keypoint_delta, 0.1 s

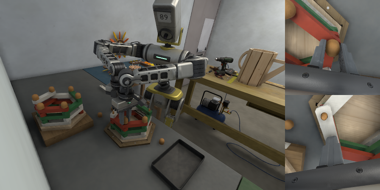R -96 428 632, 0 100 0, 95 0 -30, 0. L -44 422 518, 0 100 0, -74 0 -67, 26. Base. Camera 553, 4 48 88, 100 -9 0

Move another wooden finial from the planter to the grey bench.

R499513501501500500501500500 L500490499507500507492500493 B500500500
